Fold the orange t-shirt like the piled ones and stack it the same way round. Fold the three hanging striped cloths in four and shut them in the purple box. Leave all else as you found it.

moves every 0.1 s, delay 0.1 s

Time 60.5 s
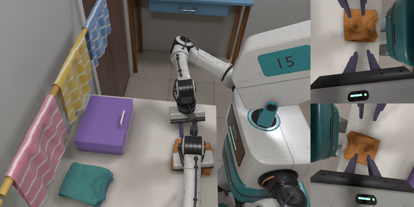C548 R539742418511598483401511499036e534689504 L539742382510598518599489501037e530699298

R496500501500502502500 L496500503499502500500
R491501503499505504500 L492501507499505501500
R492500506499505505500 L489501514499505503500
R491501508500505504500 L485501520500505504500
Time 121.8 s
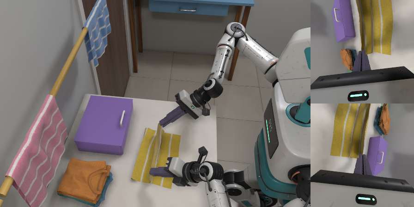C548 R507741442425564484434425509002e590682519 L497741386432564535566575491002e560715291

R474486505 L474485504
R474486505 L474486505
R475488505 L474488505
R476490505 L475490504
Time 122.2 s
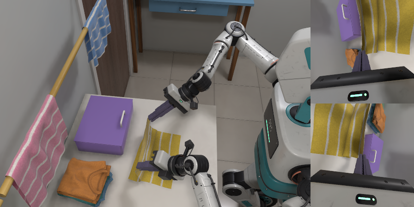C548 R495735444425564484434425509002e588680517 L485735388432564535565575491002e555713296

R477492505e494494493 L477493504
R478495504 L478495504
R479498504 L479498504
R480500504 L481500503
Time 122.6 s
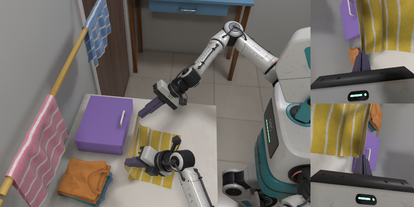C548 R485732446425564484434425509002e585679514 L475732390432564535565575491002e552712301

R484500503 L484500502
R489500501 L489500502
R497502500 L497502500
R506504499 L506505499
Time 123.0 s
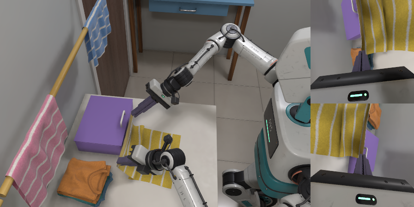C548 R480733447425564484435425509002e583680512 L470733391431564535565575491002e551712303

R512506498 L512506497
R515507498 L515507497
R517507497 L516507497
R519508496 L518508496
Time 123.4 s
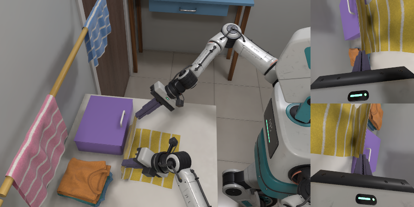C548 R486735446424563484435425509002e585681514 L476736389431563535565576492002e553713300

R520509496e506500505 L520508496
R520509496 L520508496e507501490
R521509496 L521509496e508500489
R522510496 L522510495
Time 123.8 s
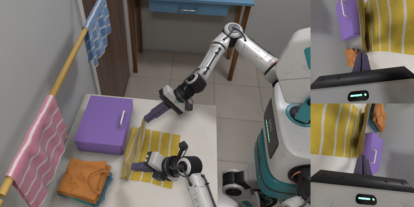C548 R496739444424563484435425509002e587682517 L485739387431563535565576492002e557715295

R522510496 L522511496
R522510496 L521511496
R522511496 L521511496
R522512496 L522511496
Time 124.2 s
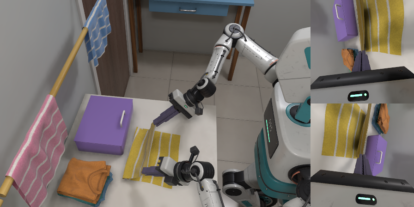C548 R506744442424563484435425509002e589684519 L495744386431563535565576492002e561717291

R522512496 L522512496
R522512496 L522512496
R521513497 L521512497
R520512497 L520512497
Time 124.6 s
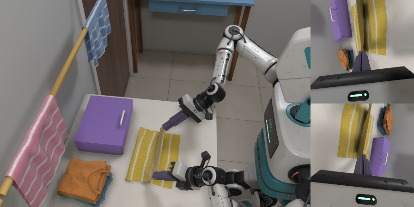C548 R515749441424563484435425509002e590688521 L505749384431563535565575492002e565719287

R520512497e500505500 L519512497
R519511497 L519512497
R517510498 L517511498
R516510498 L515509498
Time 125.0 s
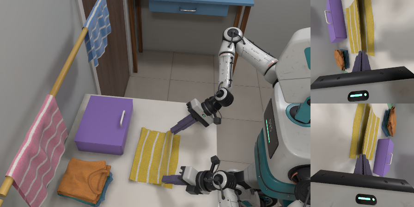C548 R525755439424563484435425509002e590691521 L514755383431563535565575492002e568721285

R513508499 L513508499
R509506499 L509506499
R505504499 L505504499
hold
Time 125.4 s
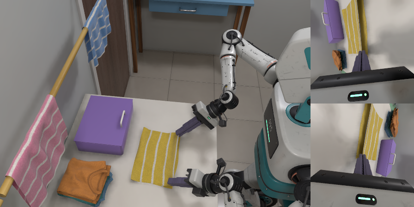C548 R528757439424563484435425509002e590694521 L518757382431563535565575492002e570723284

hold
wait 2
R499498500500500499512 L500498501500500499512
R500497500500500498500 L500497500500500498500
R501497500500500498500 L500497500500500498500
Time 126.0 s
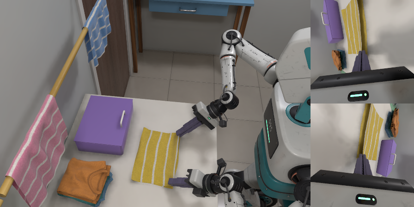C548 R528756439425565484434426509002e590693521 L518756382432564535566574492002e569722284

R501497500500500498500 L501497499499500498500
R501497500499500498500 L501498500499500498500
R501498500499500497500 L501498500500500497500
R503498500500500496500 L503498500500500496500
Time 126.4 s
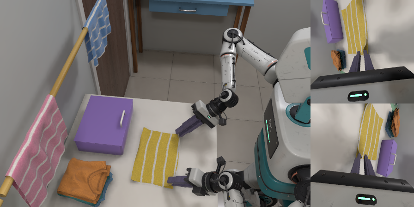C548 R529755439427567483432428509014e591691522 L518755382434567535568572491014e568721284

R505497499500500495500 L505497499499500495500
R508496499499500494500 L507496499499500494500
R508495499499500494500 L508495499499500494500
R507494499499500494500 L507493499499500494500
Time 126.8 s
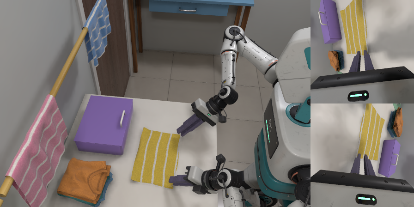C548 R531754439433572483426433510014e592687522 L521754382440572534574567490014e566719285

R505492499499500494500 L506492499499500494500
R502489499500500497500e503487499 L503489501500500497500e495491503
R500485499500500501500 L501485503500500501500e494492503
R498481498500500502500 L500481506500500502500e491494506
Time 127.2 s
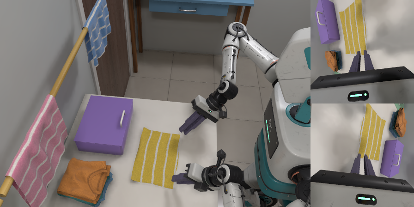C548 R533749438437576482422438510014e593682522 L522749382444576534578562490014e564715286

R496477498501500502500 L500477508500500502500e488492510
R494475498501500502500 L500475509500500502500
R493474497500500503500 L500474510501500503500
R493476496500500503500 L499476512501500503500
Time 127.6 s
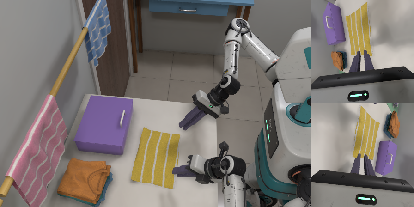C548 R531739437435574483424435510014e594677521 L523739385441574534575565490014e558711292

R492478497501500503500 L498478512500500503500
R486481498502502505500 L493481513501500505500
R481484497504503507500 L489484514502501507500
R475486497505504508500 L483487515503502508500
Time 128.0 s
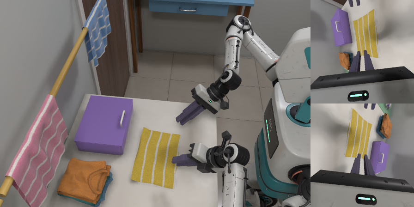C548 R526730436430570485429430509014e591673517 L521730391437569535571570491014e553709298

R473488498505504508500e485491483 L480488516503502509500
R482493499503502505500e492493489 L487493511
hold
L500499500
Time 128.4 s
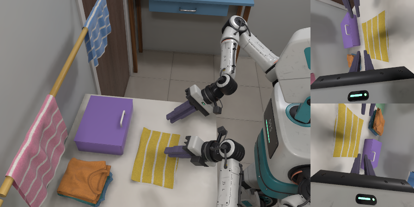C548 R517726435423564493436424508014e587670512 L514726397431562538564576492014e552709301

hold
B501500500
B509500498
B524500494
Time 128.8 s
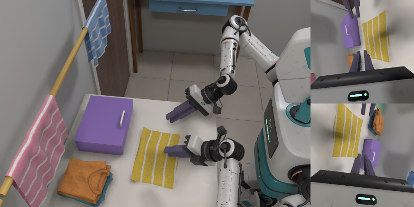C548 R516725435423563493436423508014e586670512 L513725397431562539564577491014e550709301

L498502500500500500500 B539500490
B549499488
B551499488
B546500489
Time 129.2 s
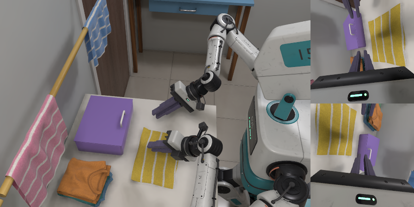C548 R497726443423564495436424510014e571670518 L493726405433562541563577489014e528709307

B534500492
B518500496
hold
hold
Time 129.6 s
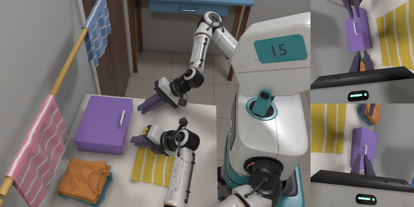C548 R488726447423564496436424511014e563670520 L484726408433562542563576488014e516709311

hold
hold
hold
hold
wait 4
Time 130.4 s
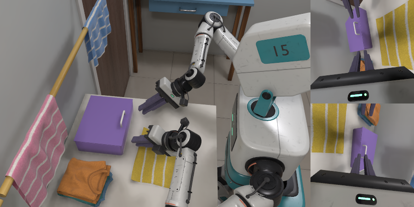C548 R489725447423564496436424511014e563670520 L484726408433562542563577488014e517709310

hold
R495500500502500501507 L499500502502499504486
R490501499504499502500 L498500503503498508500
R487504499504501502500 L498500504503498509500
R486505500503503502500 L498500505502499510500
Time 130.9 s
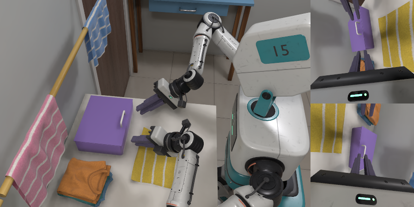C548 R484726446421562500438422508021e560670517 L483726410426552542554584493000e517712311

R484508500504504503500 L498501506502500511500
R484509500504504503500 L497501506502501512500
R484509501503505503500 L497502506502501511500
R484510501503504503500 L497502507502500511500
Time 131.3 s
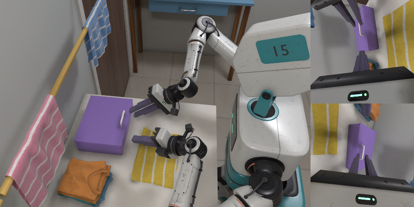C548 R478730447419559508442419508021e553672511 L482726412419539544541591495000e518717312

R485510501502502502500 L496502508501500511500
R487509501 L496502508501501511500
R488508502 L496503508502501511500
R488509502e497503497 L496504509502500511500
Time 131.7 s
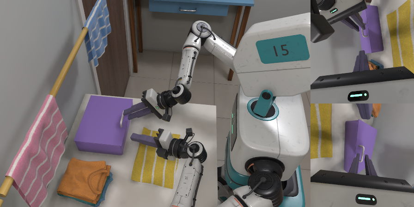C548 R472734447419557510443418507021e550675509 L481727416414524545525597497000e519723314

R488509501 L495504510502500511500
R489507501500500500500 L495503509501500511500
R494505501 L497502506501500507500
hold
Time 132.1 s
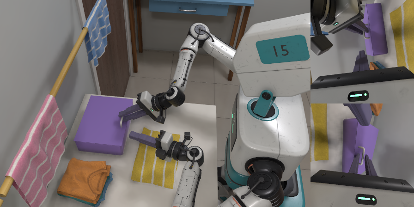C548 R467737448419557510443418507021e549676508 L479729419412510546510599499000e519728316

hold
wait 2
R499499500
R498499500500500500496
R499499500
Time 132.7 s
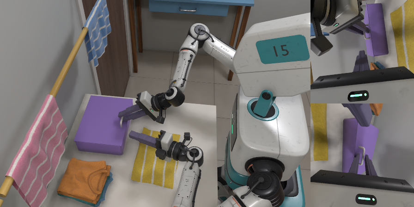C548 R467737448419557510443418507021e549676508 L479729419412510546510599499000e519728316

hold
hold
hold
R500500500500500500496
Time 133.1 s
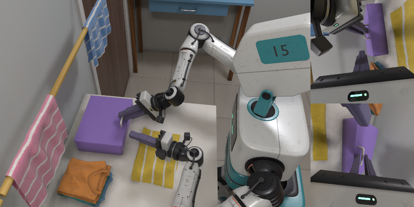C548 R467737448419557510443418507017e549676508 L479729419412510546510599499000e519728316

hold
R500500500500500500497
hold
R500500500500500500497
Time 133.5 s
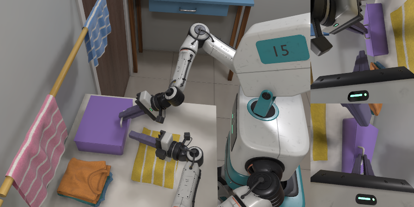C548 R467737448419557510443418507009e549676508 L479729419412510546510599499000e519728316

hold
hold
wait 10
R500498500501500499500
R499497500500500498500
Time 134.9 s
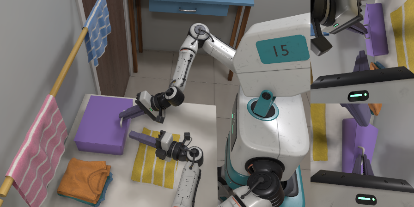C548 R467737448419558510443418508008e549676508 L479729419412510546510599499000e519728316

R499494500500500497500
R499492500500500496500
R499491500500499495500
R499490500500499495500
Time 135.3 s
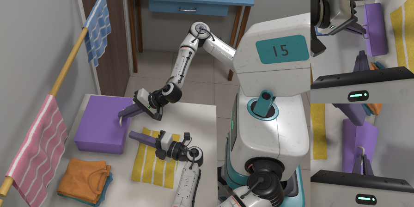C548 R466735448423563510437423509008e550674508 L479729419412510546510599499000e519728316

R499490500500500495500
R499490500501500496500
R499493500501499498500
hold
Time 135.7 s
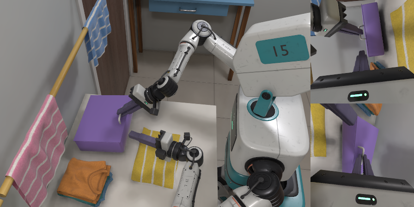C548 R466731448428568510432427509008e550672507 L479729419412510546510599499000e519728316

hold
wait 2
L501502503
L501504506499501500500
L500507509497505497500
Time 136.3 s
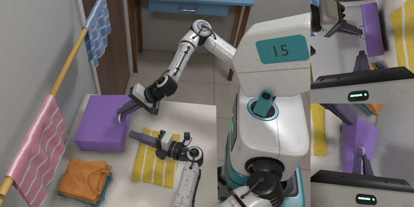C548 R466731448427568509432427509008e550672507 L479730420412510546510599499000e519729317

L500509512494510495500e498484491
L501510514493511494500
L502512517493511493500
L502514519494512493500
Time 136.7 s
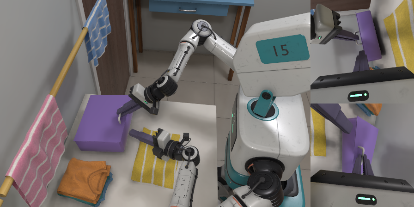C548 R466731448427568509433427509008e550672507 L479735427421523557518597486000e518723315

L501514519494512494500
L501515519493511494500
L502514519493511493500
L501512517493512493500
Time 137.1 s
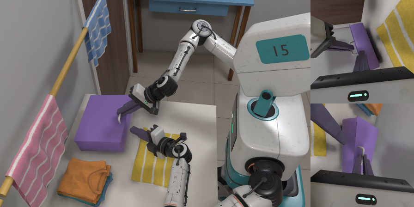C548 R466731448427568509433427509008e550672507 L480740435433534566523594475000e516717316

L500511514493512494500
L500509510493512494500
L499506506494511494500
L497503502496506496500
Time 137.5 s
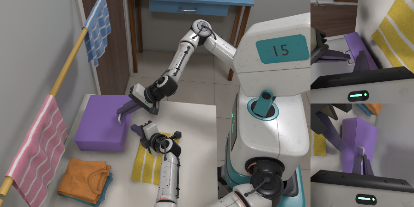C548 R466731448427568509433427509008e550672507 L480745441450547572526588460000e514708317

L495501501
L494501501
L494500501
L496500500
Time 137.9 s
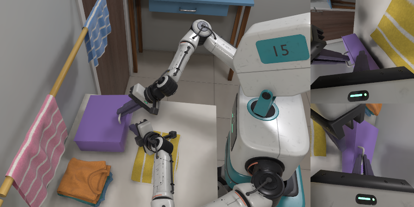C548 R466731448427568509433427509008e550672507 L477746441453550573527586457000e513706317

hold
hold
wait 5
L499500500
L497500500
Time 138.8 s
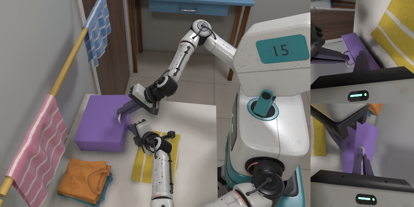C548 R466731448427568509433427509008e550672507 L476746441453550573527586458000e513706317

L497501501
L497501500
R501499499500500500500 L497502500
L498503500
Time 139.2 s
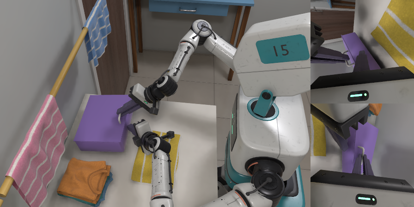C548 R466731448427568509433427509008e550672507 L476746441454550573527586457000e513706318

L498504500
L498504499
L497505499
L497505499
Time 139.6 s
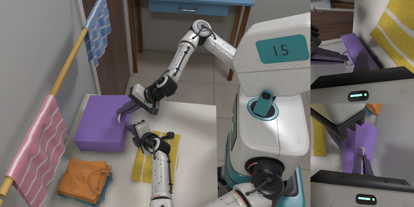C548 R466731448427568509433427509007e550672507 L476747442454550573527586457000e513707318

L497504499
hold
hold
hold
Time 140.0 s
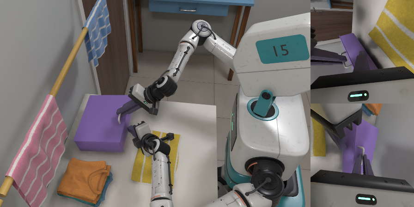C548 R465732448427568510433427509007e550672507 L476749442454550573527586457000e513708318

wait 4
L496500499
L494500499
L493500500
L494501500
L495502499
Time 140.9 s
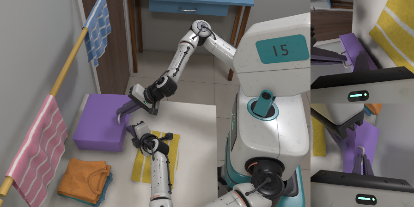C548 R465732448427568510433427509008e550672507 L475749442454550573527586457000e513708318

hold
L496502499
L496503499
L496504499
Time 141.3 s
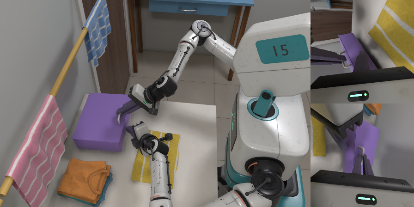C548 R465732448427568510433427509008e550672507 L474750442454550573527586457000e513708318

L496503499
L496502499
hold
hold
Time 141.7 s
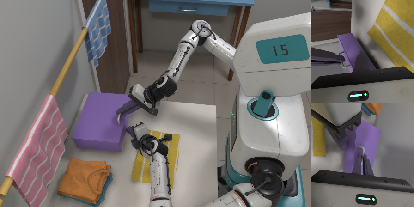C548 R465732448427568510433427509008e550672507 L474751442454550573527586458000e513709318

R501499500 L501500498
R500500500 L504500497e501499497
R500502500 L504501495499499499500e500494499
R499505500 L503502494497499498500e500494498
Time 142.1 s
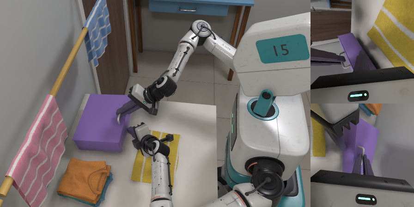C548 R465732448427568509433427509008e550672507 L475751441453551572527586457000e513708317

R498508500501499501500 L503501494497499498500e500494498
R497508500 L501501494497499498500
R497507500501500501500 L501502495497499498500
R496505501 L500502496497499498500
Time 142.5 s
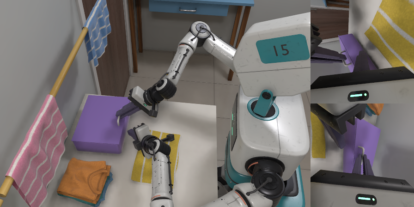C548 R464735448426567509434426509008e549674507 L476751438454556569531583454000e513705317

R494503501501500501500 L498503498497500498500
R492501501 L495503500
R490500502 L492503501499500499500
R488500502 L489504501499499499500
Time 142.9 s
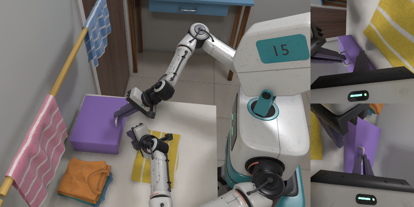C548 R461736449426566509434425508008e548676506 L474753438455559567533581451000e513703318

R487500502 L485505502
R487500502 L484506502499499499500
R487500502e496499493 L484506502
R487500502 L484504502499500500500
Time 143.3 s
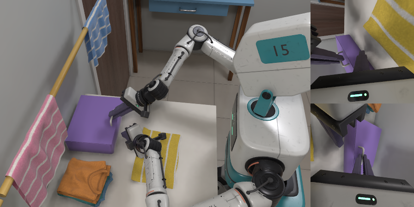C548 R455737449426566509434425509008e546676504 L467755439455560566534580450000e511703321

R488499502 L486503502499500500500
R490499501 L488502501499499499500
R493499501 L490502501
R495500501 L492502501
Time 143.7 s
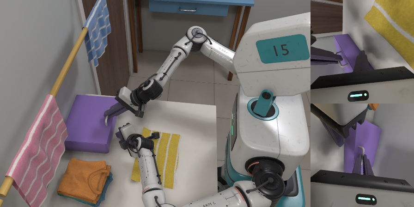C548 R451737450426566509434425508008e545677503 L462756439455561565535579450000e510702324

R495501501 L494502501
R495500501 L495501500
L496501500
hold
